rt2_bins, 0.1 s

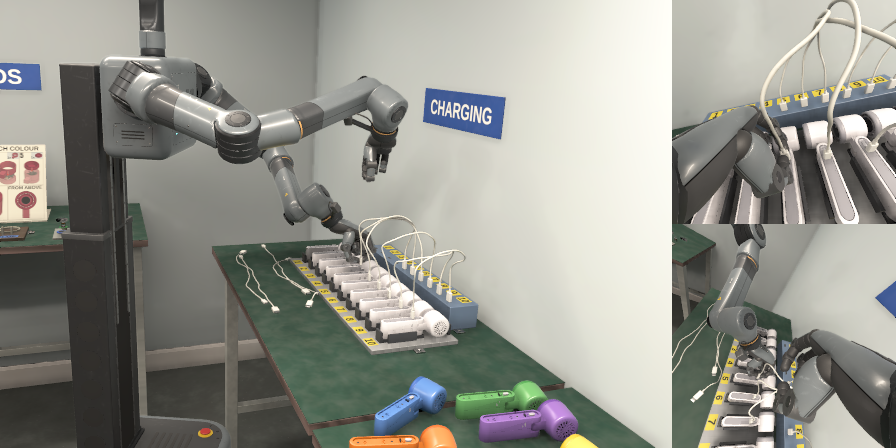R 618 -83 337, -9 -3 -100, -1 100 -3, 6, tips 17 31 108, 25 62 109, 6 44 75, -13 40 67. L 612 21 86, 22 -33 -92, -81 -59 2, 0, tips 17 -35 107, 24 -52 109, 6 -45 63, -13 -42 57. Base. Camera 601 -1619 627, -4 97 -25, 100 5 5

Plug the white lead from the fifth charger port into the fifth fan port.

0 128 128 128 128 128 128 238 128 128 128 128 128 128 128 128 128 128 128 128 128 129 126 128 128 128 255 128 128 128 128 128 128 128 128 128 128 128 128 128 128 128
